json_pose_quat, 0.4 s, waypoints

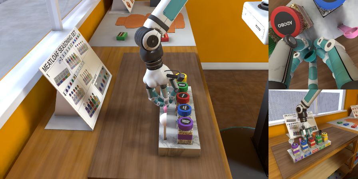R 526 348 97, -23 0 -97, 97 1 -23, 16, tips 0 -19 146, 16 -6 149, 8 11 147, -9 12 148, -16 -6 149. Base. Camera 545 1164 660, 9 -84 -53, -100 -8 -4
{"arm": {"position": [0.526, 0.348, 0.097], "rotation": [0.080, -0.699, -0.706, 0.082], "gripper": 0.016, "thumb": [0.000, -0.019, 0.146], "index": [0.016, -0.006, 0.149], "middle": [0.008, 0.011, 0.147], "ring": [-0.009, 0.012, 0.148], "little": [-0.016, -0.006, 0.149]}, "base": [0.000, 0.000, 0.000]}

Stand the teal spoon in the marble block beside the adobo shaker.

{"arm": {"position": [0.526, 0.348, 0.098], "gripper": 0.027, "thumb": [0.000, -0.020, 0.147], "index": [0.023, -0.008, 0.149], "middle": [0.013, 0.018, 0.147], "ring": [-0.014, 0.019, 0.147], "little": [-0.023, -0.007, 0.148]}}
